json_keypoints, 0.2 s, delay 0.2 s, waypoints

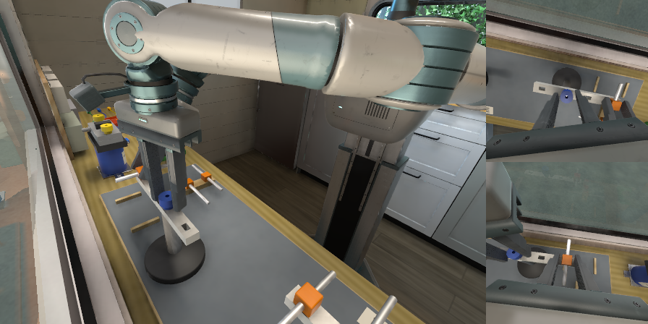R 732 -191 166, 54 -3 -84, -5 -100 0, 37. L 735 -70 167, -1 0 -100, 30 -96 0, 42. Base. Camera 872 259 436, -61 -62 -49, -73 68 5
{"right": {"points": [666.2, -187.5, 267.0, 733.2, -162.8, 166.4, 730.0, -219.8, 166.6]}, "left": {"points": [735.4, -69.6, 286.8, 743.9, -99.5, 166.8, 725.5, -40.3, 166.8]}, "base": [0.0, 0.0, 0.000]}

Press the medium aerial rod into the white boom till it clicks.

{"right": {"points": [662.2, -189.0, 270.8, 729.8, -163.2, 170.9, 726.9, -220.2, 170.6]}, "left": {"points": [736.0, -71.1, 291.7, 744.3, -100.1, 171.4, 726.0, -40.2, 172.0]}, "base": [-0.1, 0.0, 0.000]}
